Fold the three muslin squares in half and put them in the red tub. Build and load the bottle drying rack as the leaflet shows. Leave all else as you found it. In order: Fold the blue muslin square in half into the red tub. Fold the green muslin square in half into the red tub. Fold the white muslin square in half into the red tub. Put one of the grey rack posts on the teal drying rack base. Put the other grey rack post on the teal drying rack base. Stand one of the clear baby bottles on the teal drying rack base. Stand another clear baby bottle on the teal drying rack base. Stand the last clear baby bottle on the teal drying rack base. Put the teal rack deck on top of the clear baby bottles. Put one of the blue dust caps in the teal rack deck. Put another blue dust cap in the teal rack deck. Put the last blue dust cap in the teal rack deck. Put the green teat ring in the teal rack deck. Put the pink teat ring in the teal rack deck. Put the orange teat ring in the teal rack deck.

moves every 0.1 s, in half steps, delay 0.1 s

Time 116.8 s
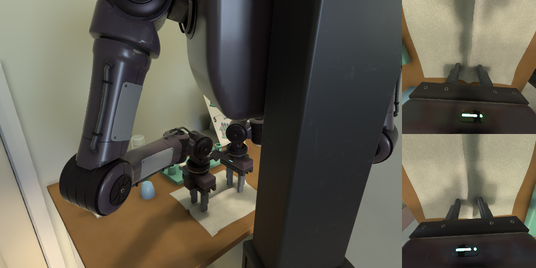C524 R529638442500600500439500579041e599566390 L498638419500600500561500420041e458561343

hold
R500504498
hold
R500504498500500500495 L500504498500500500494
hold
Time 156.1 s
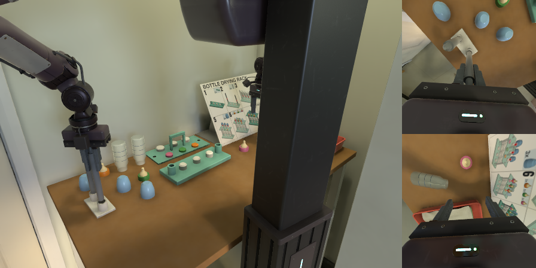C524 R565602526500600500445500584078e574542439 L423598415500600501600500500018e412490350

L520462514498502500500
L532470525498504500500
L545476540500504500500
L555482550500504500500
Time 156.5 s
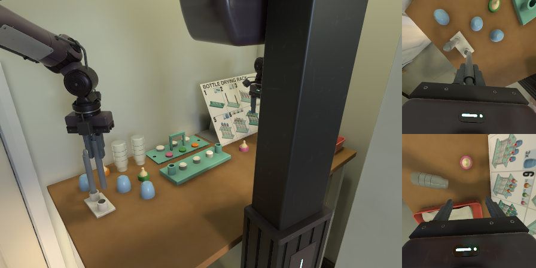C524 R565602526500600500445500584078e574542439 L428590419500600500600500498018e412494353

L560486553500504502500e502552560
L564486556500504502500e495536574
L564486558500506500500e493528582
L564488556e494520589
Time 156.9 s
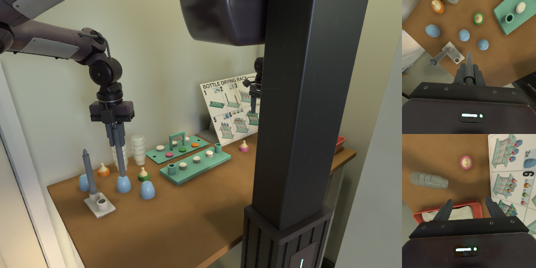C524 R565602527500600500445500584078e574542439 L441587432500600500600500495018e412503368

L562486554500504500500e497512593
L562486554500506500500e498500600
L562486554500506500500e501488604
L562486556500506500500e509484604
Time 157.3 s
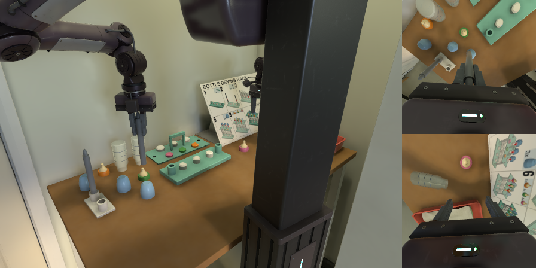C524 R565602527500600500445500584078e574542439 L455584444500600500600500490018e412503390

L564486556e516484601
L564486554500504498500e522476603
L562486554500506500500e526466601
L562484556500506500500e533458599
